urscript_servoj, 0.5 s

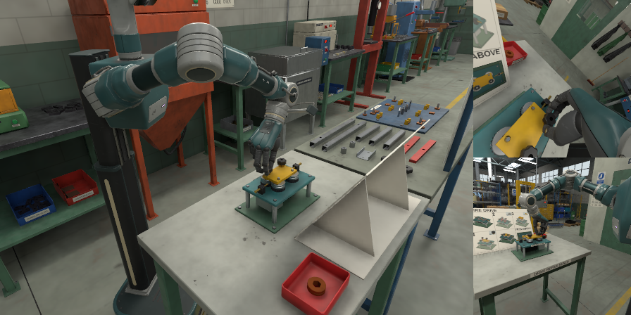R joints 114 17 -128 90 111 -98 172, 504 -114 139, -1 1 -100, -38 -92 0, 19, tips 16 30 124, 24 64 125, 6 63 125, -10 43 56, -22 41 51. Torso joints 717. Base. Camera 584 -860 566, -20 86 -46, 98 21 -3
servoj([1.9870, 0.2920, -2.2326, 1.5762, 1.9446, -1.7166, 3.0067])
rq_move(204)
set_thumb([0.016, 0.030, 0.124])
set_index([0.024, 0.064, 0.125])
set_middle([0.006, 0.063, 0.125])
set_ring([-0.010, 0.043, 0.056])
set_little([-0.022, 0.041, 0.051])
set_torso([0.717])
set_base([0.000, 0.000, 0.0000])

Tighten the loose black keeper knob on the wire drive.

servoj([2.1276, 0.1140, -2.5538, 1.4686, 2.3401, -1.5429, 3.0196])
rq_move(242)
set_thumb([0.019, 0.048, 0.119])
set_index([0.023, 0.056, 0.123])
set_middle([0.006, 0.056, 0.122])
set_little([-0.021, 0.041, 0.052])
set_base([0.000, 0.000, -0.0006])
